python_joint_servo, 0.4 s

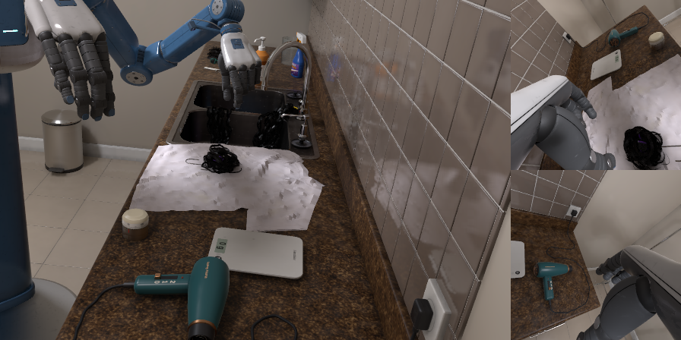R joints 97 32 -87 118 -118 90 -95, 675 -22 410, 0 0 -100, 100 0 0, 136, tips 21 -15 175, 30 148 177, 6 149 178, -18 150 173, -40 147 146. L joints -21 35 51 128 69 -93 -29, 422 589 230, 4 6 -100, -92 40 -2, 49, tips 22 -15 177, 22 -109 172, 8 -62 105, -14 -57 94, -30 -55 85. Torso joints 591. Camera 1529 -447 721, -62 66 -43, 69 72 10
right.servo_j([1.699, 0.562, -1.519, 2.058, -2.064, 1.573, -1.658])
right.gripper.move(0.136)
right.move_thumb(0.021, -0.015, 0.175)
right.move_index(0.030, 0.148, 0.177)
right.move_middle(0.006, 0.149, 0.178)
right.move_ring(-0.018, 0.150, 0.173)
right.move_little(-0.040, 0.147, 0.146)
left.servo_j([-0.369, 0.617, 0.893, 2.230, 1.212, -1.630, -0.507])
left.gripper.move(0.049)
left.move_thumb(0.022, -0.015, 0.177)
left.move_index(0.022, -0.109, 0.172)
left.move_middle(0.008, -0.062, 0.105)
left.move_ring(-0.014, -0.057, 0.094)
left.move_little(-0.030, -0.055, 0.085)
torso.move(0.591)

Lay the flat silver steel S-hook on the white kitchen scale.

right.servo_j([1.697, 0.561, -1.521, 2.057, -2.067, 1.572, -1.657])
left.servo_j([-0.508, 0.465, 0.869, 2.237, 1.253, -1.568, -0.862])
left.gripper.move(0.030)
left.move_thumb(0.023, -0.030, 0.159)
left.move_index(0.024, -0.099, 0.156)
torso.move(0.592)
